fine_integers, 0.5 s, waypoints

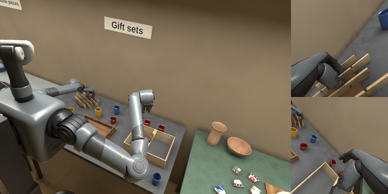R 501 -359 1090, -1 0 -100, 98 20 -1, 96, tips 17 -13 122, 29 106 123, 6 107 125, -13 41 67. L 731 252 864, 12 -3 -99, -92 37 -12, 11, tips 17 -33 124, 25 -61 125, 6 -61 124, -13 -40 67. Base. Camera -286 -624 1737, 80 27 -53, 39 -91 12
50076,-35866,109006,-19778,-24285,88,9600,1690,-1298,12184,2906,10600,12348,560,10704,12460,-1313,4055,6660,73118,25161,86386,-17140,25284,-1412,1150,1679,-3265,12366,2474,-6072,12466,560,-6058,12420,-1309,-4007,6663,0,0,0

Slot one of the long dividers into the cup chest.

50060,-35864,109044,-19780,-24287,89,9600,1682,-1267,12195,2905,10594,12350,560,10697,12462,-1331,4051,6740,73118,25149,86475,-17079,25414,-1482,285,1679,-3865,12366,2474,-5572,12466,560,-5658,12420,-1311,-4007,6674,-1,0,1
